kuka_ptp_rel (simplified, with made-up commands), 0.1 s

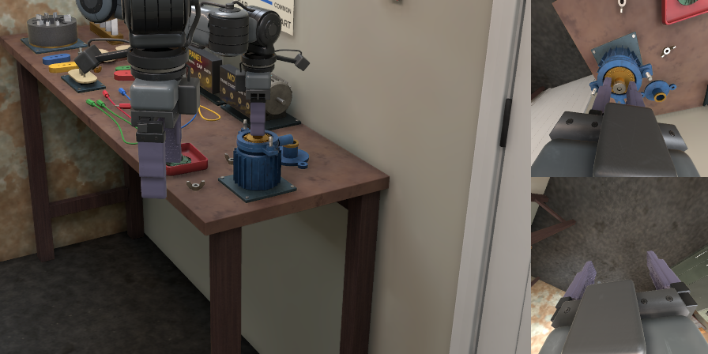R joints -35 98 14 101 -69 3 105, 363 -552 1175, 0 0 -100, 0 -100 0, 94. L joints 7 -5 -22 81 71 -88 136, 422 154 956, 0 0 -100, -8 100 0, 30. Torso joints 769. Base. Camera 557 -1520 1622, -6 90 -42, 100 8 1

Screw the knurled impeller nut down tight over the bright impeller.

L: PTP_REL {A1 -0.02, A2 -0.01, A3 0.04, A4 0.03, A5 -0.06, A6 0.01, A7 -0.06}
L: GRIP(0.2)
